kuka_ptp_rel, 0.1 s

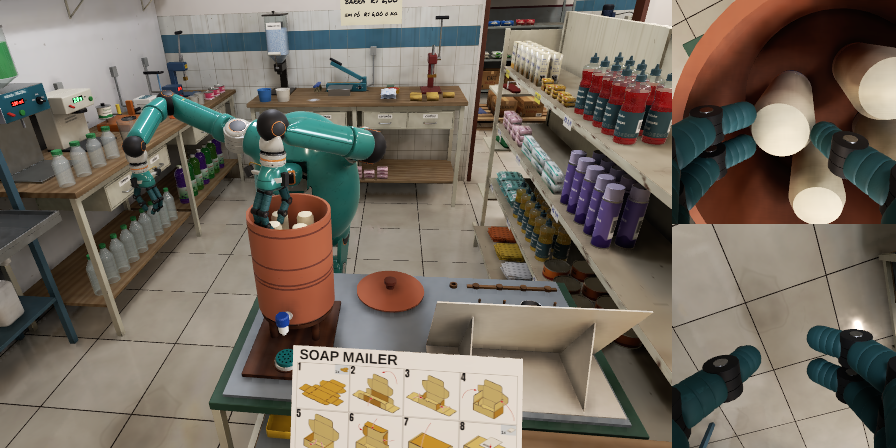R joints 78 116 -79 119 104 -74 -69, 307 -474 979, 0 0 -100, 2 100 0, 28, tips 0 -23 145, 12 22 146, -12 22 147. L joints 107 53 -64 65 -83 105 -153, 571 205 1166, 9 -6 -99, -98 19 -10, 33, tips 0 25 145, 12 -25 146, -12 -25 147. Torso joints 478. Base. Camera 1400 719 1666, -81 -34 -47, -37 93 -4

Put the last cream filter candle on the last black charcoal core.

R: PTP_REL {A1 -0.02, A2 -0.01, A3 -0.03, A4 -0.04, A5 0.01, A6 0.03, A7 -0.05}
R: GRIP(28.2)
L: PTP_REL {A1 0.17, A2 -0.02, A3 -0.32, A4 -0.04, A5 0.15, A6 -0.06, A7 11.15}
L: GRIP(36.1)
L: SET_thumb({thumb_x 0.0, thumb_y 1.2, thumb_z 0.3})
